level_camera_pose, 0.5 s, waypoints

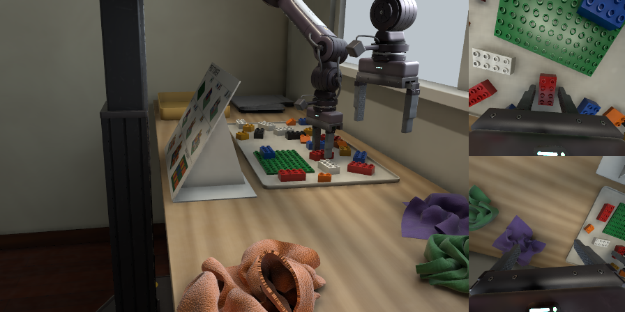R 298 200 908, 0 100 0, -54 0 84, 110. L 253 369 1263, 0 100 0, -44 0 90, 46. Base. Camera 394, 0 29 96, 100 -1 0
R575550477500600500446500584110 L563592566500600500456500590046 B500500500

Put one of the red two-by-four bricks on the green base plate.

L563592566500600500456500590000
